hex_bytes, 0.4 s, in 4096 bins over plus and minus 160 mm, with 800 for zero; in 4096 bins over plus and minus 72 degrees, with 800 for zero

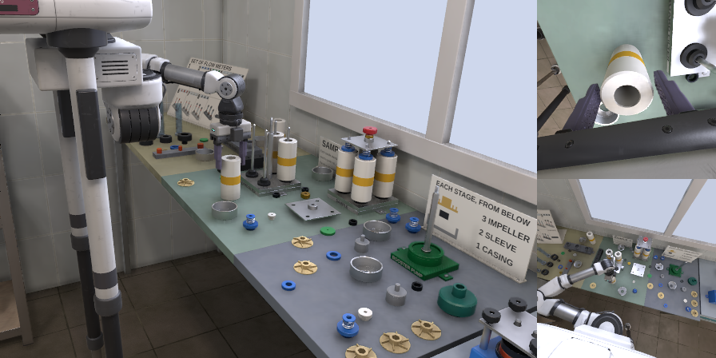R -93 479 1344, 1 100 0, 83 0 56, 68. Base. Camera 588, 1 36 93, 100 -4 0

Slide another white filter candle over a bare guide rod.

7FE8047F9800800800839800800800
